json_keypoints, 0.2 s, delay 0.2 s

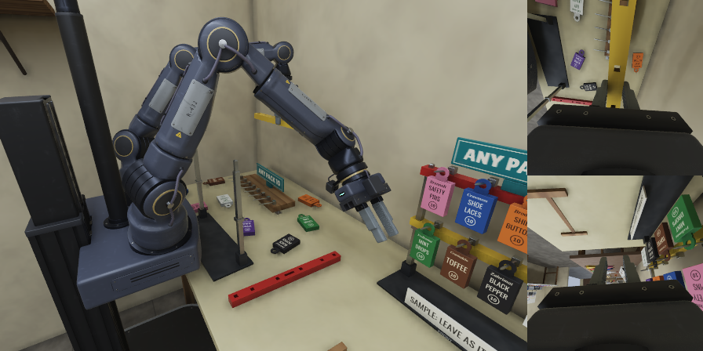R 453 -524 228, 5 -70 -72, 100 6 1, 29. L 548 15 365, 1 0 -100, 100 6 1, 25. Base. Camera 3 -820 559, 45 81 -38, 87 -49 -2
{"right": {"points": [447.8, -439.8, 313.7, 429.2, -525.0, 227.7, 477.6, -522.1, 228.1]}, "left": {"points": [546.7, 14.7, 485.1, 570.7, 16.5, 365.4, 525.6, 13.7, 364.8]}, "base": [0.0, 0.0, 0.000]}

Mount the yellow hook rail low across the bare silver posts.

{"right": {"points": [448.0, -439.8, 313.4, 429.4, -525.1, 227.5, 477.8, -522.2, 227.8]}, "left": {"points": [544.6, 7.9, 492.5, 554.6, 8.7, 372.5, 534.6, 7.4, 372.5]}}
